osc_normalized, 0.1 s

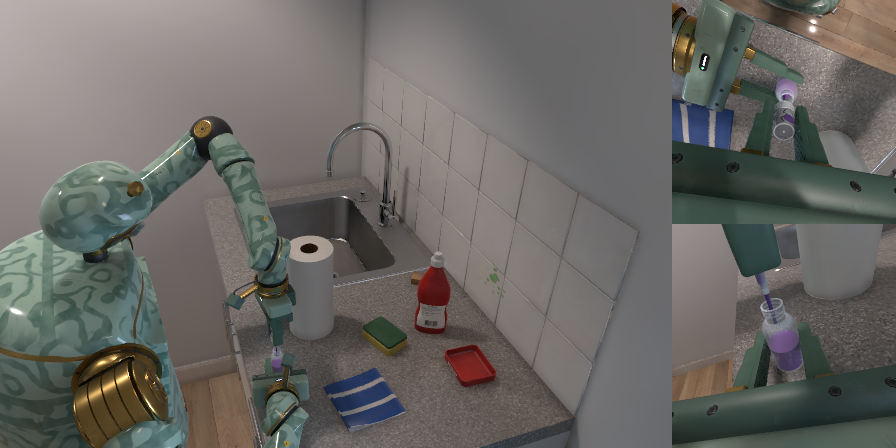R 362 12 31, 25 94 -25, 97 -26 0, 30. L 361 8 117, 0 -2 -100, 0 100 -2, 21. Base. Camera 122 -826 909, 36 78 -51, 91 -42 0

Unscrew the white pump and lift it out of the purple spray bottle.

[0.000, 0.000, 0.000, 0.000, 0.000, 0.000, 0.64, -0.002, 0.002, 0.048, 0.000, 0.000, 0.000, 0.99, 0.000, 0.000, 0.000]
